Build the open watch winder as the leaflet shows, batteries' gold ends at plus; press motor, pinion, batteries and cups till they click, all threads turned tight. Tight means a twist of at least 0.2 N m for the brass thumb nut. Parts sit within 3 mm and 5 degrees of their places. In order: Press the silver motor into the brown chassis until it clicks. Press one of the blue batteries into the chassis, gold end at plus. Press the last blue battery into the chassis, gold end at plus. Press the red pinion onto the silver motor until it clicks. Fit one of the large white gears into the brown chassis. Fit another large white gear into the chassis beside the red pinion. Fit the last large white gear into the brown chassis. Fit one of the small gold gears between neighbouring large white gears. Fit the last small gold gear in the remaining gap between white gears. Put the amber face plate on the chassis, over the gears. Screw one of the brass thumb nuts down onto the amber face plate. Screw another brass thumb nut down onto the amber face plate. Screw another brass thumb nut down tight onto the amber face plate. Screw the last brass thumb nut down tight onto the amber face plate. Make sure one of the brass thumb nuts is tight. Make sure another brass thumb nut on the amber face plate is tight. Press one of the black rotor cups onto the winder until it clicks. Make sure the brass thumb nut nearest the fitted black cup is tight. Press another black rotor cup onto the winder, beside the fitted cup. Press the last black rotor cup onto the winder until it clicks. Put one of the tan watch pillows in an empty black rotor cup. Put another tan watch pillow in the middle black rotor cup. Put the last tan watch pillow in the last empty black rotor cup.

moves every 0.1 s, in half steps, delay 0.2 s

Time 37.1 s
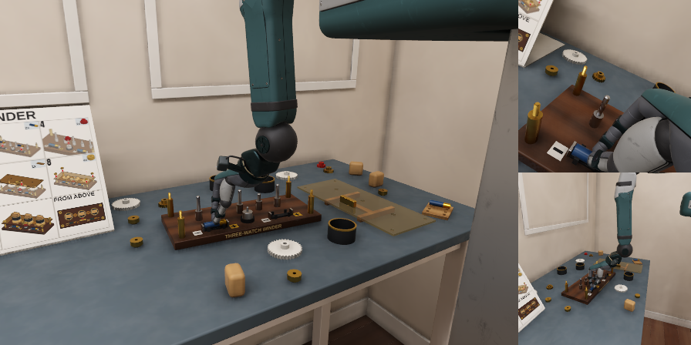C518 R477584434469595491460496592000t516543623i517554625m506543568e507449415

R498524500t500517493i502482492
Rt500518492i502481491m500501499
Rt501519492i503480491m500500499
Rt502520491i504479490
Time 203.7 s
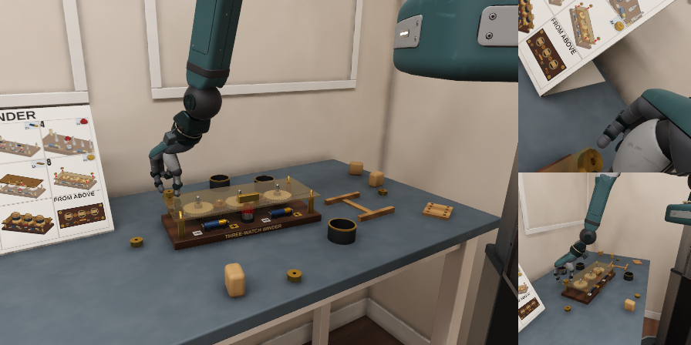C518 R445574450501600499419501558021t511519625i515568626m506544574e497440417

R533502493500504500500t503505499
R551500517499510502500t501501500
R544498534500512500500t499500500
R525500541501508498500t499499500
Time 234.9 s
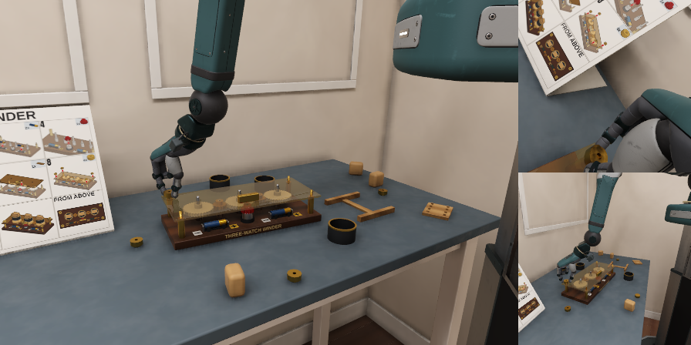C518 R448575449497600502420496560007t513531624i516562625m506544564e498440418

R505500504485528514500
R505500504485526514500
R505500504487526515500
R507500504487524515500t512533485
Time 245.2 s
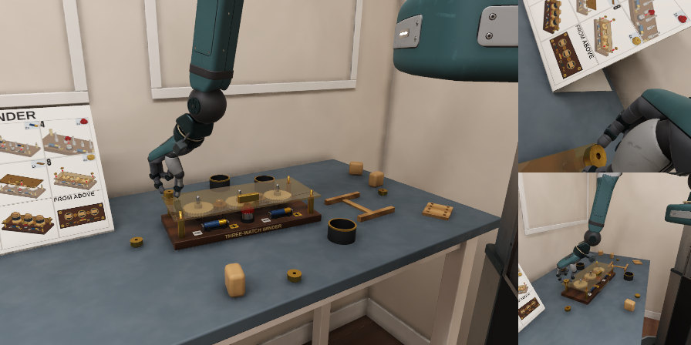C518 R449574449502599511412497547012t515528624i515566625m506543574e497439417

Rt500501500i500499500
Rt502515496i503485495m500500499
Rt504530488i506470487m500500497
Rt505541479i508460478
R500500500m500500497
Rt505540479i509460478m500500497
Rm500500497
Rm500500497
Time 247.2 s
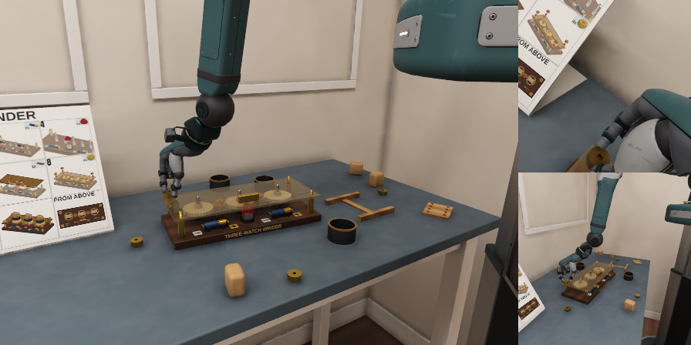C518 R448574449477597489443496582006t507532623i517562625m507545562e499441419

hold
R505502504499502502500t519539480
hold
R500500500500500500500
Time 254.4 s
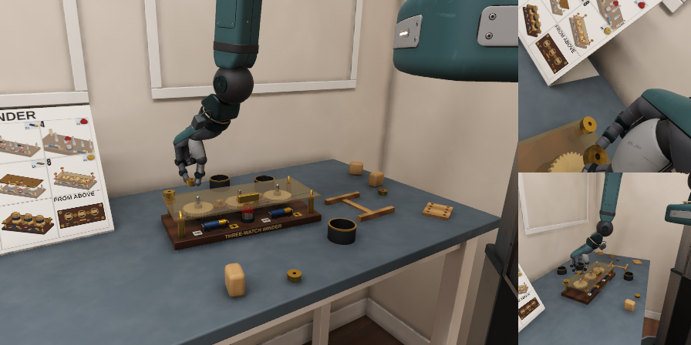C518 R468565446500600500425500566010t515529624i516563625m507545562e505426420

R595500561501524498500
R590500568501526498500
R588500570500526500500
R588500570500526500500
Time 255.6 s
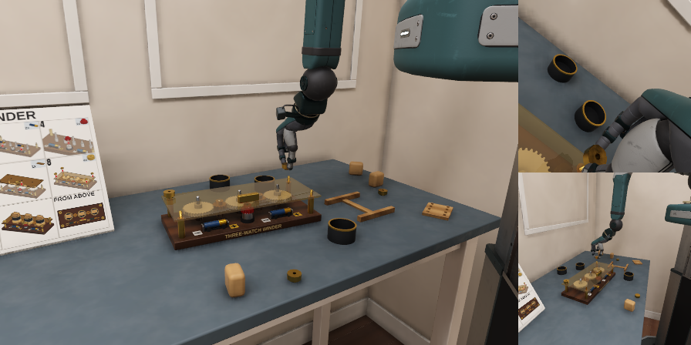C518 R519568480500600500466500594010t515529624i516563625m507545562e537428443

hold
hold
R500500500
R499504504499500498500
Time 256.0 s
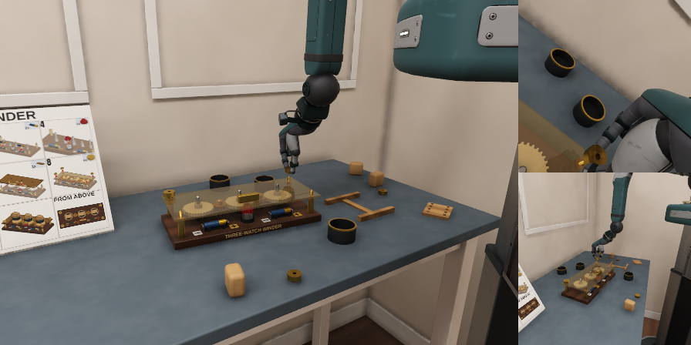C518 R520569481500600500466500594010t515529624i516563625m507545562e537429443

R498508506499498498500
R499510504499498498500
R499508502
R499508502
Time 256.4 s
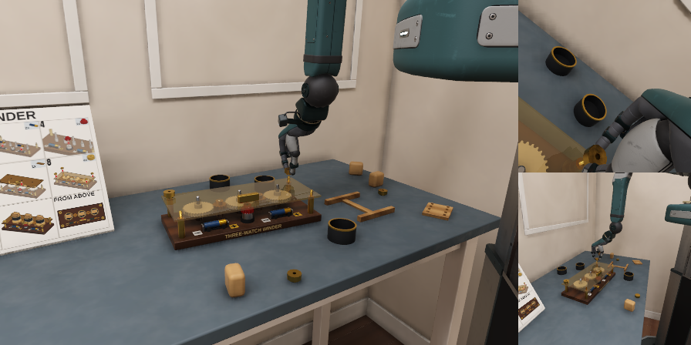C518 R520571481501600499465501594010t515529624i516563625m507545562e537431444

R500510500
R500510500
R500510500
R500506500
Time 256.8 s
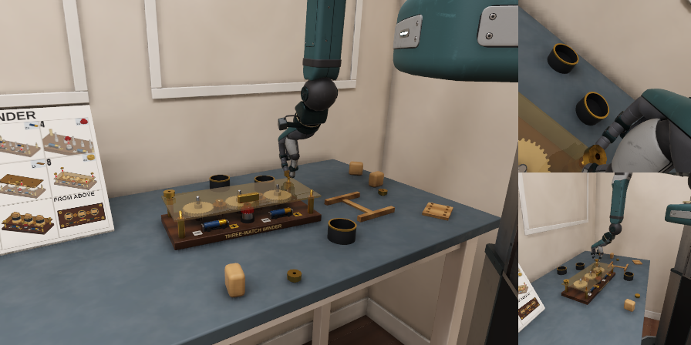C518 R519573482501600499465501594010t516529624i516563625m507545562e537433444

hold
hold
R514502489498502499500t501509498i501493498
R527502485498504499500t500503499i500498499
R532502497500506500500t499497500i500499499
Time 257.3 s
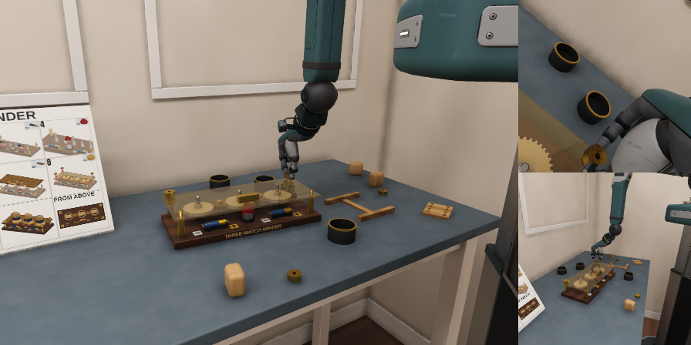C518 R520574481501600499465501594010t516529624i516563625m507545562e537433445

R525502514500506500500t499494501i500498500
R493500523500500500500
R458500521498492499500i500502501m500499504
R443500504500488500500i500502500m500499506
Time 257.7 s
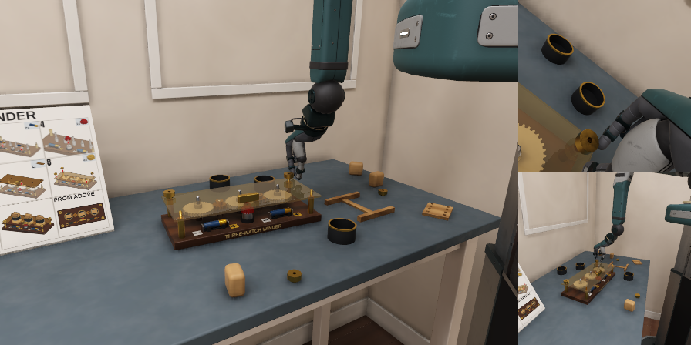C518 R524574483501600499469501595011t516528624i515565625m507545562e539434446

R446498486500488500500t502502500
R471500477t506508500m500500502
R505500474t504508499m499500502
R539500482502506501500t501502500m499499504
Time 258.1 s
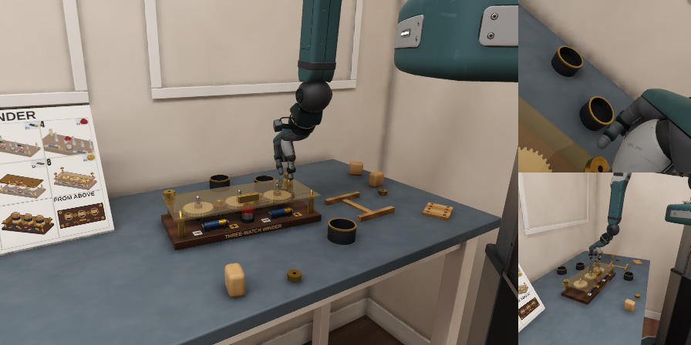C518 R514574482502600499461502592017t514523625i515567625m507544568e534434444

R558500494500512500500i500501500m499500505
R551500511500512500500t499499500m500499503
R532502524500510500500t499499500i500495499m500500502
R494500527500500500500i500495499
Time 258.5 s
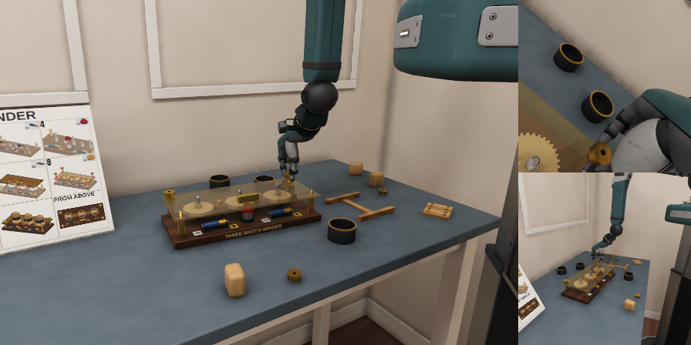C518 R522574480501600499466502594016t516527624i515573626m506543572e539433445

R460500522500492500500i500498500m500501502
R443500504500488500500
R446500486500488500500
R471498477t506508499
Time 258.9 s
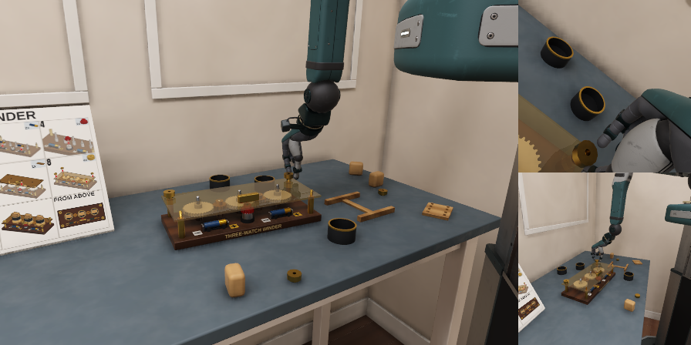C518 R519574484502600499465502594019t511521625i516567625m506543573e536434445

R505500474t504509499i499500500
R539500480500508500500t501502500
R558500494500512500500
R550500513500512500500
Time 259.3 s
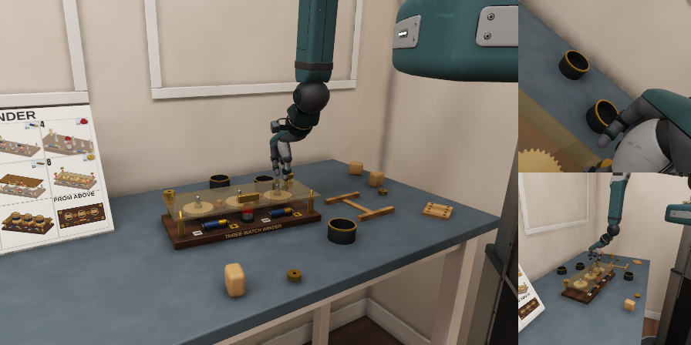C518 R516574479502600499461502592014t516527624i515568625m506544574e535433444

R532502524498510499500i501495499
R494500527500500500500i501496499
R461500520500492500500i500499500
R444500504500488500500
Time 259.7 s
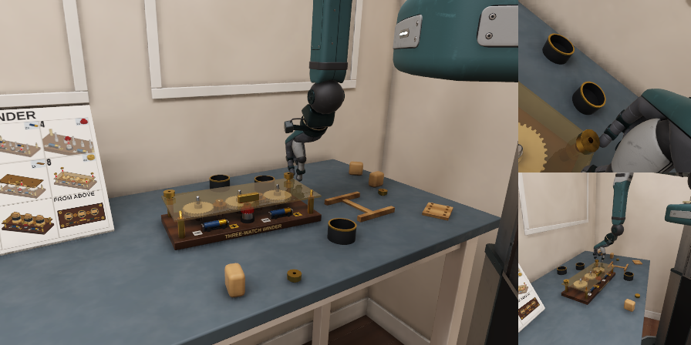C518 R524574483501600499469502595015t516526625i515568625m506544574e539434446

R445498488500488500500
R471498477t506507499
R504500472t504508499
R539500480500506500500t501503500
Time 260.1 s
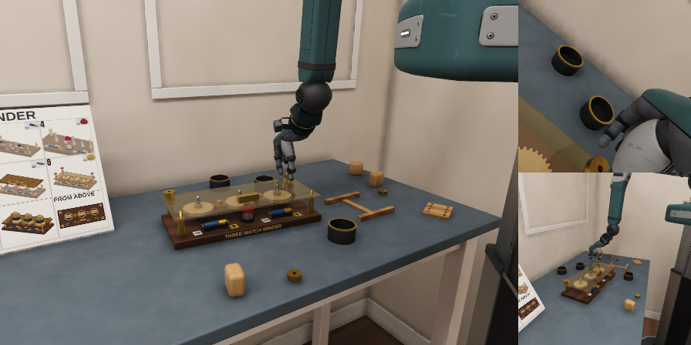C518 R514574482502600499461502592019t514522625i515568626m506544574e534434444

R557500496500512500500t499500500
R550500513500512500500t499499500
R531502524500510500500
R494500527500502500500i500496499
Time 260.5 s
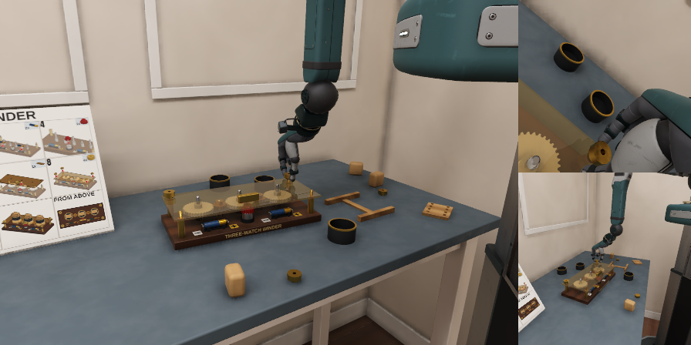C518 R522574480501600499466502594017t515526624i515572626m506544574e539433445

R460500522500492500500i500499500
R444500504500488500500
R446500486500488500500
R471498477t506507500
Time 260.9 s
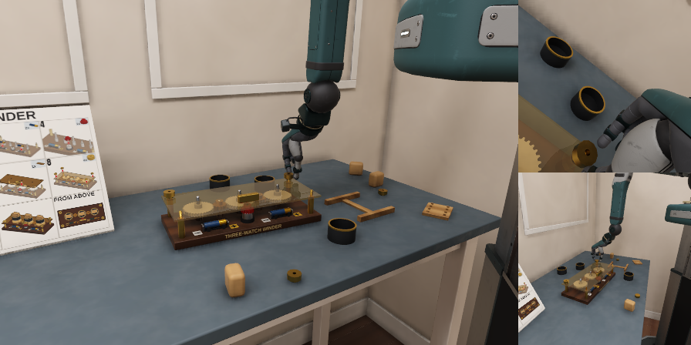C518 R519574484502600499465502594019t510521625i515568626m506544574e536434445

R501500475t505509499
R526500491500504500500t501503500
R533500508500508500500
R522500511t499499500
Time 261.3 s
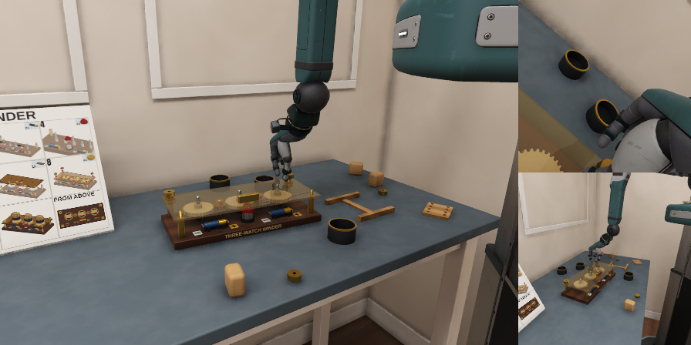C518 R516574480502600499461502592014t516527624i515568626m506544574e535434444

hold
hold
hold
R515500492500504500500
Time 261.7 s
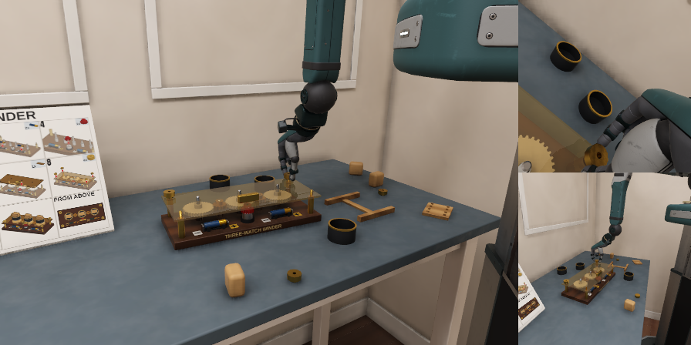C518 R519574481502600499464502593015t515526624i515568626m506544574e537434445

R529500488500506500500
R529500500500506500500
R520500518500506500500i500497499
R490500526500500500500
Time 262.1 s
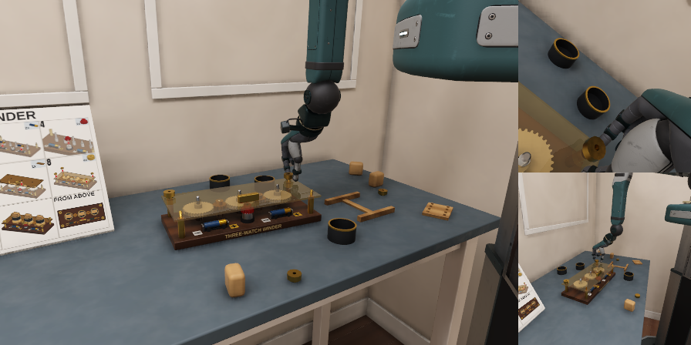C518 R523574480501600499467502594016t515526624i515571626m506544574e539433445

R461500520500492500500
R444500505500488500500
R446500486500488500500
R469498476t506507499
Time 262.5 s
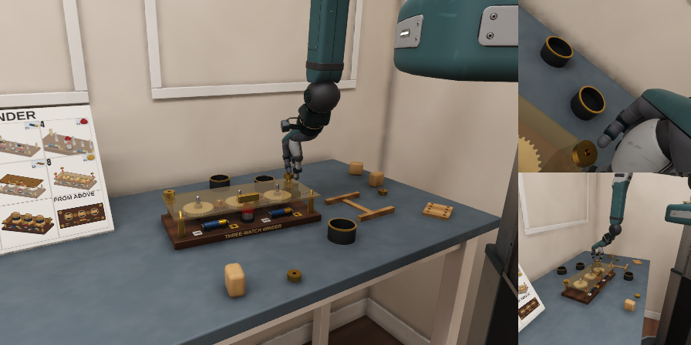C518 R520574484502600498465502594019t511522625i515568625m506544574e536434445

R503500474t505509499
R539500482500506500500t501503500
R560500495500512500500t500500501
R550500513500512500500t499499500
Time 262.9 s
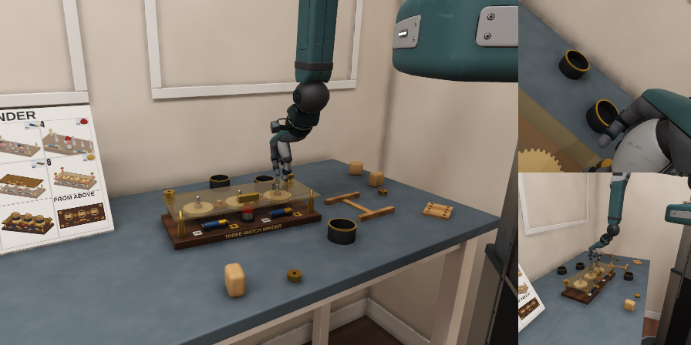C518 R516574479502600499462502592014t516527624i515568625m506544574e535433444

R531502524500508500500
R494500527500500500500i500496500
R461500520500494500500i500499500
R444500504500488500500
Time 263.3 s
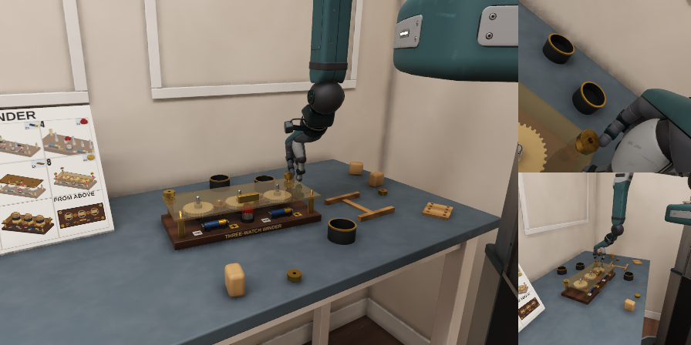C518 R524574483501600499468501595015t515526624i515568625m506544574e539434446

R446500486500488500500
R469498476t506507500
R503500474t505509499
R541500483500506500500t501503500
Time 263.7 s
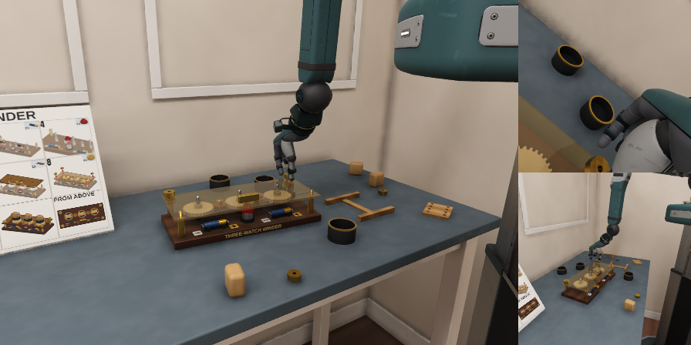C518 R514574482502600499461502592018t514522625i515568625m506544574e534434444

R560500495500512500500t499500500
R550500513500512500500t499499500
R531500524500508500500i500495499
R492500527500500500500i500496499
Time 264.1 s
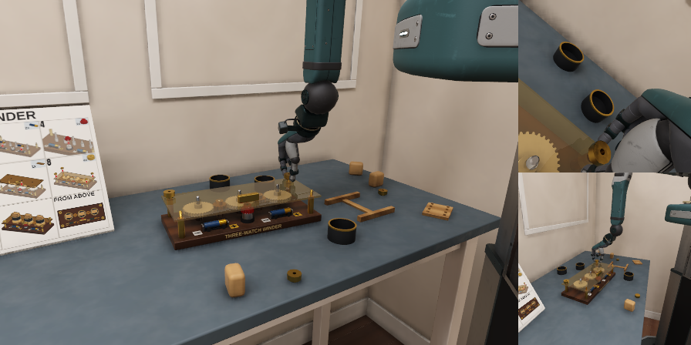C518 R522574480501600499466502594016t515527624i515572626m506544574e539433445

R461500520500494500500i500499500
R444500504500488500500
R446500486500488500500
R471498477t506507500
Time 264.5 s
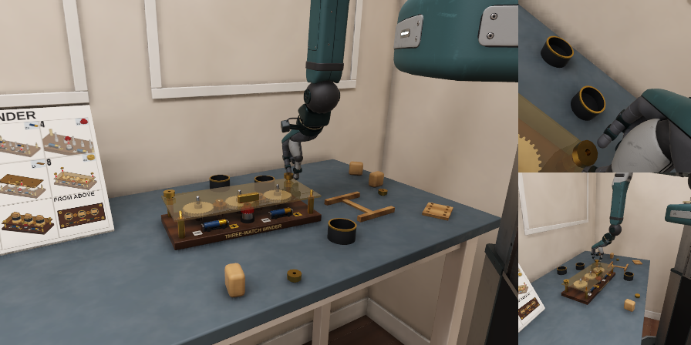C518 R520574484502600499465502594019t511522624i515568625m506544574e536434445

R503500474t505509499
R539500482500506500500t501503500
R558500494500512500500t499500500
R550500513500512500500t499499500
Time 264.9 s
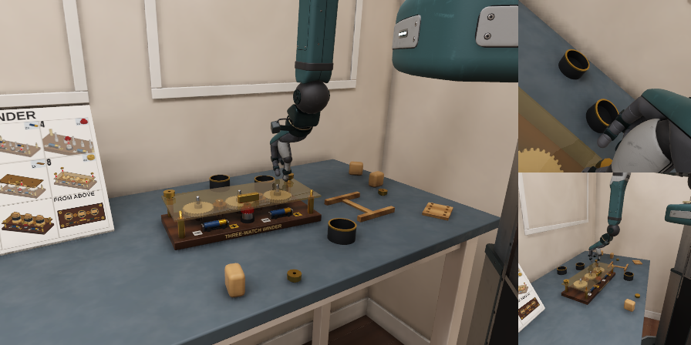C518 R516574479502600499462502592014t516527624i515568625m506544574e535434444

R531502524500510500500i500495499
R494500527500500500500i500496499
R461500520500492500500i500499500
R444500504500488500500
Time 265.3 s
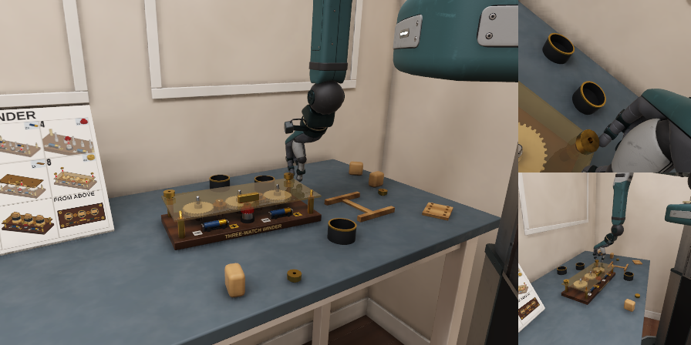C518 R524574483501600499469501595015t515526624i515568625m506544574e539434446

R446500486500488500500
R471498477t506507500
R503500474t505509499
R539500480500508500500t501503500
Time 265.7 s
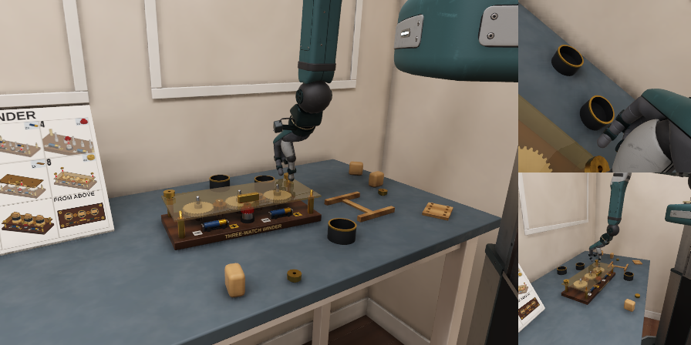C518 R514574482502600499461502592019t514522625i515568626m506544574e534434444

R558500494500512500500t499500500
R550500515500512500500t499499500
R531502524500508500500i500494499
R494500527500500500500
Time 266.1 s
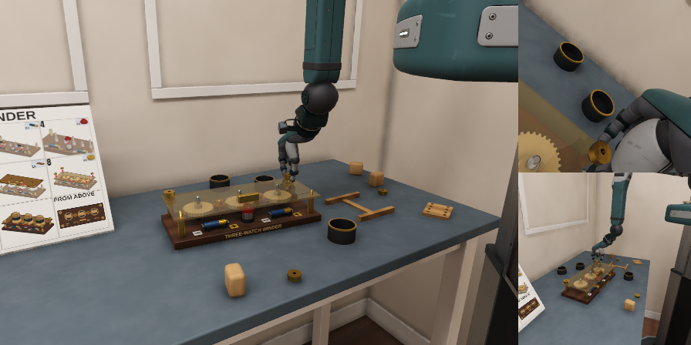C518 R522574480501600499466501594016t515527624i515573626m506544574e539434445

R461500520500492500500i500499500
R445500503500488500500
R446498486500488500500
R471498479t506507500
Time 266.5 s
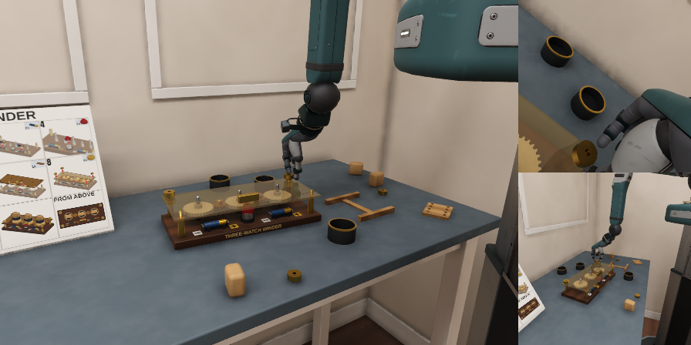C518 R519575484502600499465502594019t511522625i515568626m506544574e536434445

R503500474t505508499
R539500480500508500500t501502500
R560500495500514500500
R550500515500512500500
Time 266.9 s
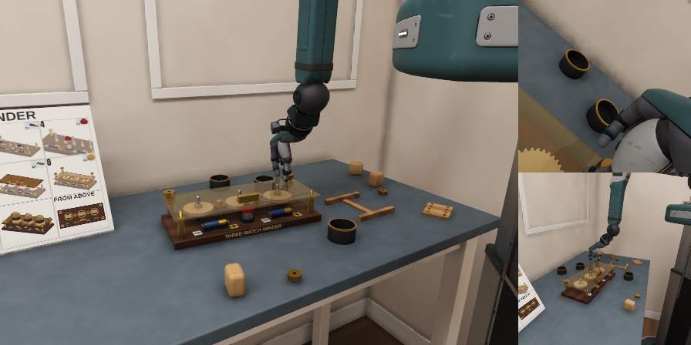C518 R516574479502600499461502592014t516527624i515568626m506544574e535434444

R531502524500508500500
R492500527500500500500i500496499
R461500520500492500500i500499500
R444500504500488500500
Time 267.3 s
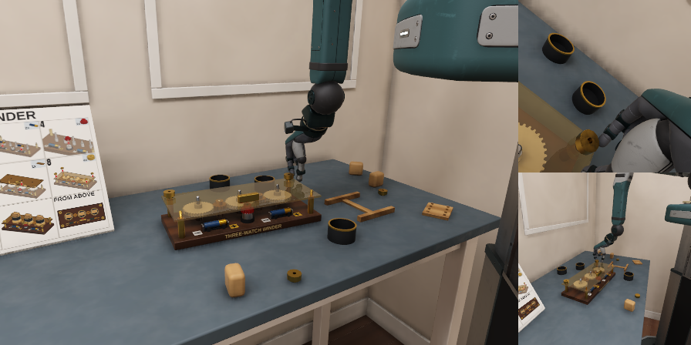C518 R524574483501600499469501595015t516526625i515568626m506544574e539434446

R446500486500488500500
R471498477t506507499
R503500474t504508499
R539500480500506500500t501502500
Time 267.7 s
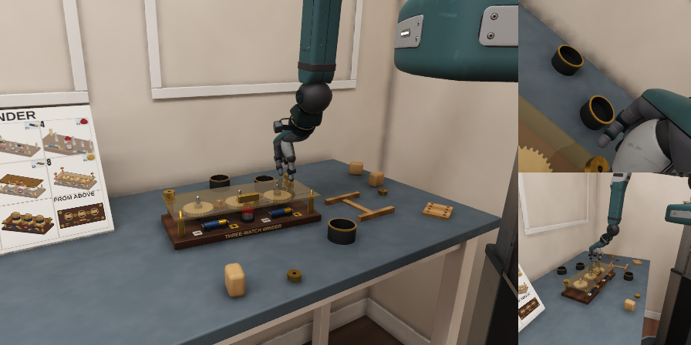C518 R514574482502600499461502592018t514522625i515568626m506544574e534434444

R558500494500512500500
R550500515500512500500t499499500
R532502524500510500500
R494500527500500500500i500496499
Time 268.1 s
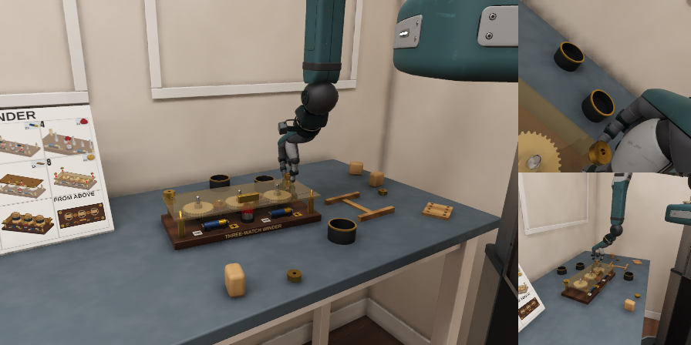C518 R522574480501600499466501594017t516526625i515573626m506544574e539434445

R461500520500492500500
R445500503500488500500i499500500
R446498486500488500500
R469498476t506507500
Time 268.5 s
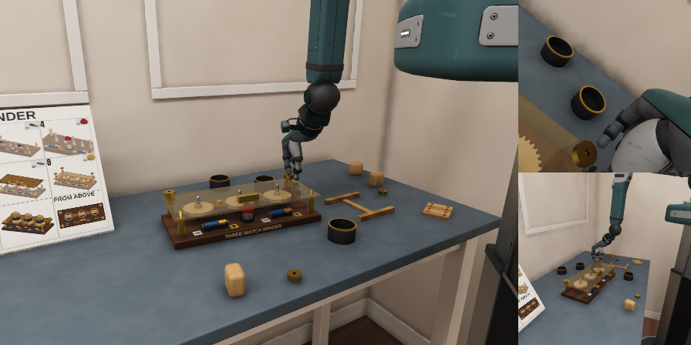C518 R520575484502600499465502594019t511522625i516567625m506544574e536435445

R503500474t505508499
R539500482500508500500t501503500
R559500497500512500500
R550500513500512500500t499499500
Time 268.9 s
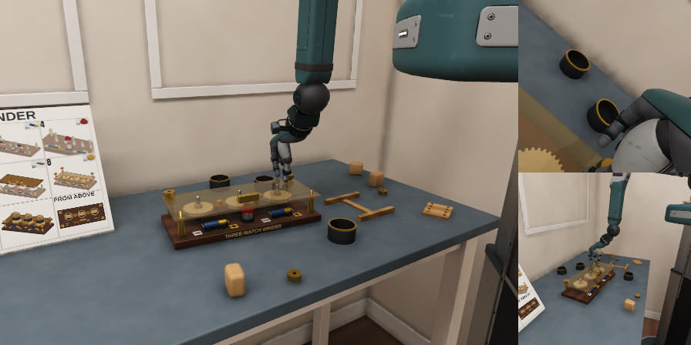C518 R516575479502600499461502592015t516526624i515568626m506544574e535434444

R531502524500508500500i500495499
R492500527500500500500
R461500520500494500500
R445500503500488500500
